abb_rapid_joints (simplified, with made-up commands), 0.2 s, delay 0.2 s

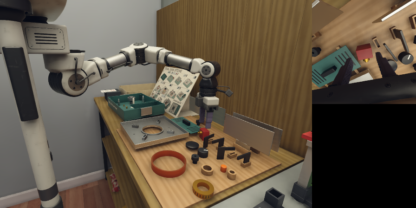R joints -18 107 100 96 74 79 -48, 700 -265 932, 0 0 -100, -46 -89 1, 54. Torso joints 638. Base. Camera 139 -685 1217, 56 78 -29, 81 -58 1
MoveAbsJ [-17.7,106.5,99.6,96.5,74.1,78.8,-48.4], v10, fine, tool0;
g_MoveTo 53.6;
Set_torso [637.6];
Set_base [0.0,0.0,0.0];

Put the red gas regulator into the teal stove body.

MoveAbsJ [-17.3,105.8,100.4,96.4,74.9,78.1,-48.6], v40, fine, tool0;
Set_base [-0.2,0.2,0.0];
